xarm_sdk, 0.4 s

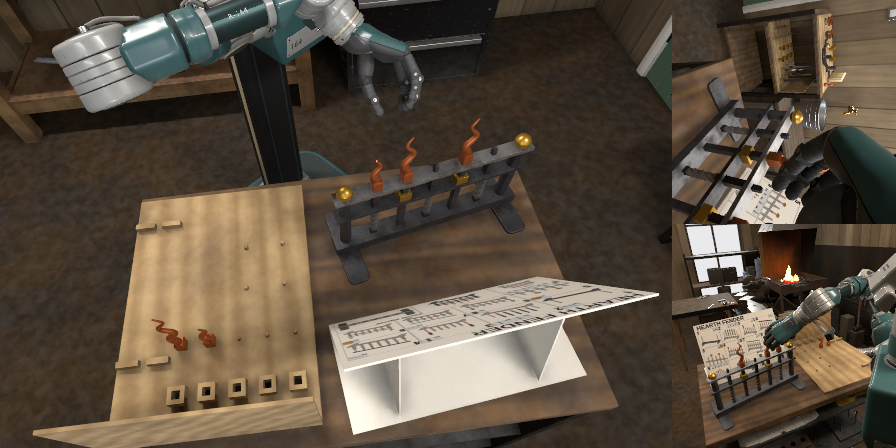R 446 -101 271, 57 -35 -74, 45 89 -7, 28, tips 15 25 125, 21 68 125, 4 68 126, -13 69 122, -27 70 110. Base. Camera 799 -569 823, -39 36 -85, 72 70 -4
arm.set_servo_cartesian([445.9, -101.4, 270.8, -174.3, 41.6, 156.9])
arm.set_gripper_position(244)
arm.move_thumb(15.0, 25.3, 124.7)
arm.move_index(20.9, 67.6, 125.3)
arm.move_middle(4.4, 68.2, 125.5)
arm.move_ring(-13.0, 68.6, 121.9)
arm.move_little(-27.2, 69.9, 109.5)
base.move(0.0, 0.0, 0.0)

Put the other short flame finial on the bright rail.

arm.set_servo_cartesian([447.4, -200.5, 250.5, -171.6, 40.3, 148.6])
arm.set_gripper_position(247)
arm.move_thumb(15.0, 24.5, 124.6)
arm.move_index(20.9, 68.0, 125.3)
arm.move_middle(4.4, 67.9, 125.5)
arm.move_ring(-13.0, 68.7, 121.9)
arm.move_little(-27.2, 70.1, 109.6)
